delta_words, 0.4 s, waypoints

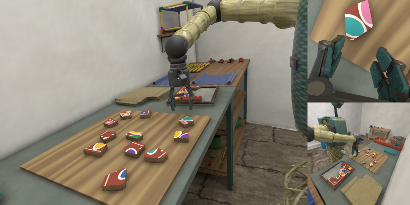R 82 267 740, 1 100 1, -98 0 22, 59. Base. Camera 344, -4 31 95, 99 13 0

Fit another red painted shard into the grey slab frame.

R left 26 down 10 near 137 tipnear 1 ccw 3 B500500500
